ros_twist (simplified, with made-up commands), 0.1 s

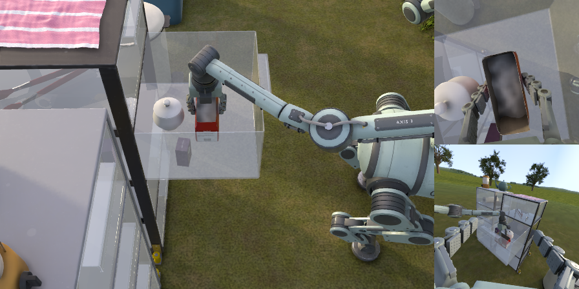R 457 -240 427, 62 78 -7, 78 -63 -5, 116. L 736 65 52, 6 -24 -97, -97 -25 0, 68. Camera 486 902 1045, 15 -58 -80, -97 -24 -1

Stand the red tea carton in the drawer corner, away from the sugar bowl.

right_twist: {linear: {x: 0.000, y: 0.000, z: 0.000}, angular: {x: 0.00, y: 0.00, z: 0.00}}
right_gripper: {position: 0.116}
left_twist: {linear: {x: 0.001, y: -0.010, z: 0.040}, angular: {x: 0.00, y: 0.00, z: 0.00}}
left_gripper: {position: 0.065}
